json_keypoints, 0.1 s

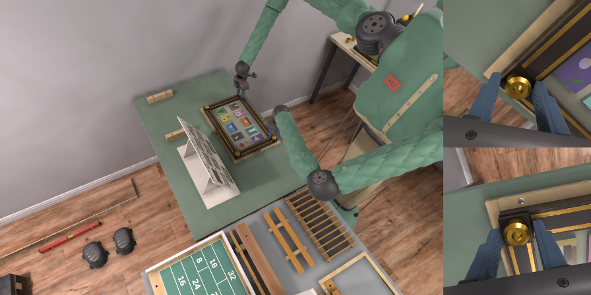R 365 -741 50, 0 0 -100, -2 100 0, 39. L 368 -346 50, 0 0 -100, 52 -85 0, 39. Base. Camera 1063 297 1267, -27 -49 -83, -88 47 1
{"right": {"points": [365.5, -741.8, 169.8, 366.0, -770.7, 49.7, 364.6, -712.1, 49.8]}, "left": {"points": [368.2, -346.0, 169.8, 383.5, -371.3, 49.8, 352.6, -321.0, 49.8]}, "base": [0.0, 0.0, 0.000]}

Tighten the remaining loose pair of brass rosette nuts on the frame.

{"right": {"points": [365.6, -742.0, 169.5, 379.3, -767.4, 49.4, 351.0, -715.9, 49.6]}, "left": {"points": [368.2, -346.5, 169.8, 393.0, -361.7, 49.7, 342.5, -331.5, 49.9]}, "base": [0.0, -0.1, 0.000]}
